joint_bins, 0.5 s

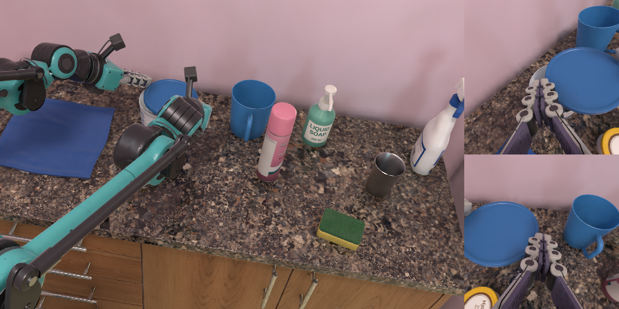R joints -24 40 105 23 40 157, 772 230 147, 60 55 -59, 63 -77 -8, 0. L joints 20 19 117 19 38 159, 715 372 147, 81 8 -58, 13 -99 4, 0. Torso joints 27. Camera 252 -412 903, 48 47 -74, 78 -61 12

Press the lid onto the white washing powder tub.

124 142 119 130 128 127 0 134 134 127 129 128 127 0 128
